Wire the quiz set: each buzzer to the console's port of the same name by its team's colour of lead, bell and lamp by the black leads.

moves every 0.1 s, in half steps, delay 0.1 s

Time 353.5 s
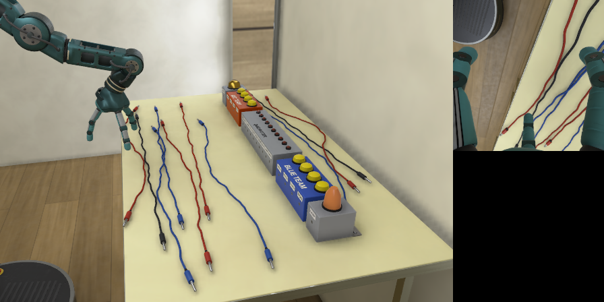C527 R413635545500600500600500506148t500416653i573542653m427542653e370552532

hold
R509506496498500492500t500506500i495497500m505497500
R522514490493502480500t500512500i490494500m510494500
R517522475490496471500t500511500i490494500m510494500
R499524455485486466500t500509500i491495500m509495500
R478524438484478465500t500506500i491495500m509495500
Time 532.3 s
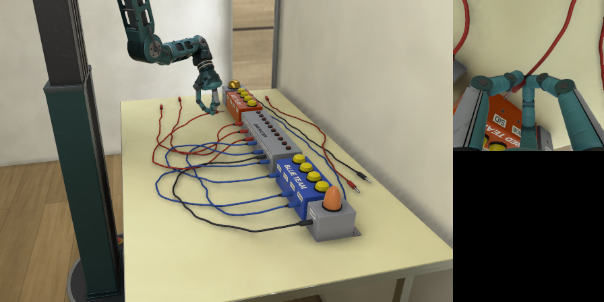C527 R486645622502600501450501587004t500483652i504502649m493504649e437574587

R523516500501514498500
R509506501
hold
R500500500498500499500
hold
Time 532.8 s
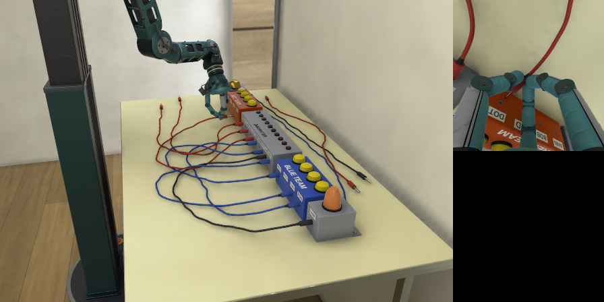C527 R491648622503600501459500591004t500483652i504502649m493504649e440573589

R499500502
hold
hold
hold
hold
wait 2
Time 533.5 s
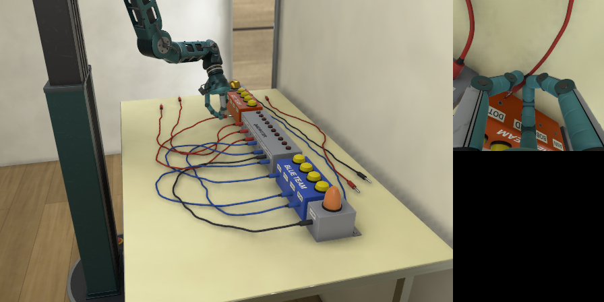C527 R491648622503600500459501591004t500483652i504502649m493504649e440573589

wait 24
R506500501501500498500
R514500504503502495500
R517500503
R516500505501500498500
R516500505
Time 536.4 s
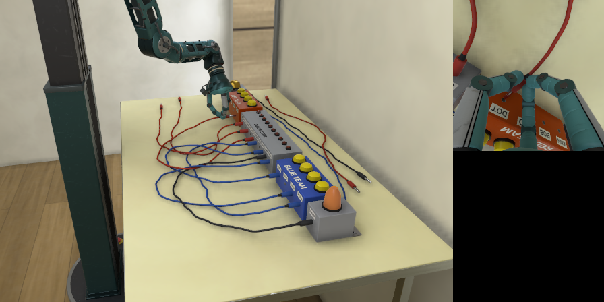C527 R494648623505600501459501591004t500483652i504502649m493504649e441573590

R514500504
R509500501
hold
R500500500
hold
hold
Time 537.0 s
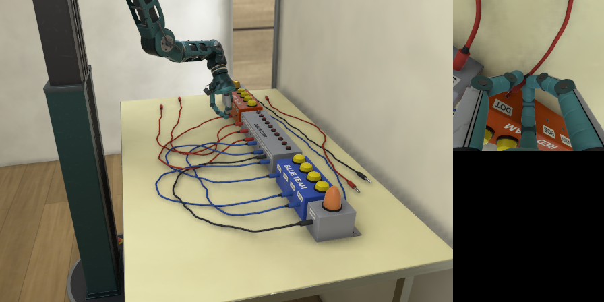C527 R496648623505600501459501591004t500483652i504502649m493504649e443572591

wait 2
R506500501503500490500
R511500502504500481500
R514498504504500477500
R518496506505500475500
R523494509508500475500
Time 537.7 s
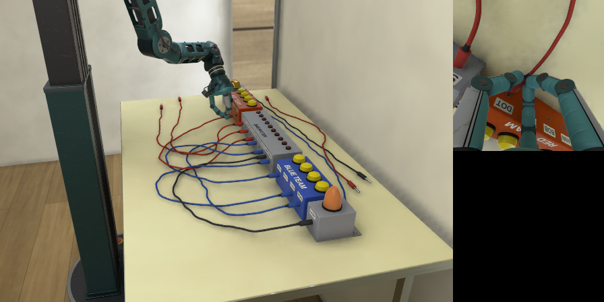C527 R497648623517599504459504591004t500483652i504502649m493504649e439573589

R523496509506500478500
R530492513505502480500
R532490517505500484500
R540490519504500489500
R536494517
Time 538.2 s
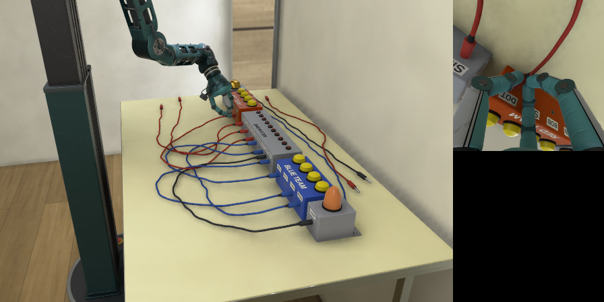C527 R500647624530595506460507591001t500486651i506504651m496503646e438574588

R529496517503500499500t500522487i472484476m518490486
R525498517502498504500t500518490i473485478m514492489
R524502514t500514493i477487483m510495493
R521504512503498499500t500510495i482489487m505497496
R515506509t500506498i486492492m501500500
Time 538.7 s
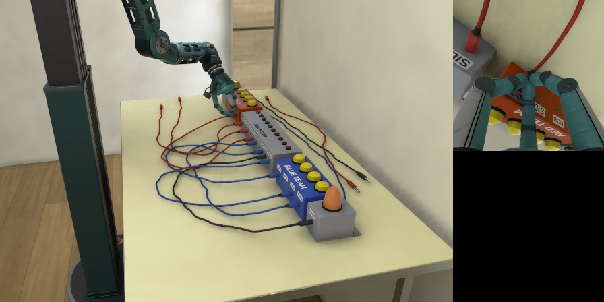C527 R502647624528596505460506592000t500490649i509505652m498501646e440573589

R508508507t500502500i492495495m496503503
R501510503t500500501i494496496m494503503
R496512500t500501500
R496512500
R497510501501500503500i495497497
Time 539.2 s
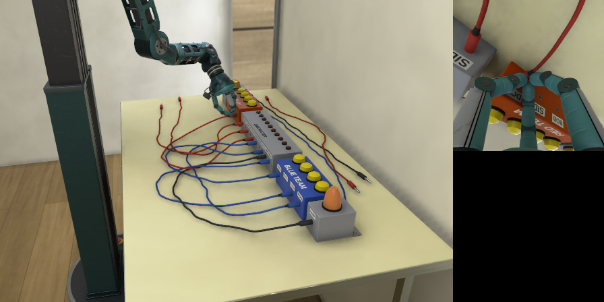C527 R502647624529595506460506592003t500489651i509505652m494504648e438574588

R497510501
hold
Ri497498498m500500501
R498506499t500501500i499499500m500499500
R498500499500500500500t500499500i501500500m499500500
Rt500498500i501501500m499501500
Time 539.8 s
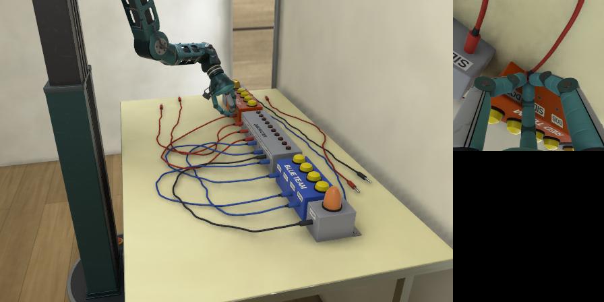C527 R501646624529595507460506592004t500488651i509505652m493504649e438574587

R494500499t500497500i502501500m498501500
R490496497t500497500i503502500m497502500
R486490496t500494501i506504500m494503501
R476476497501492503500t500494501i507504500m493504502
R461462503500484504500i506503501m493504503
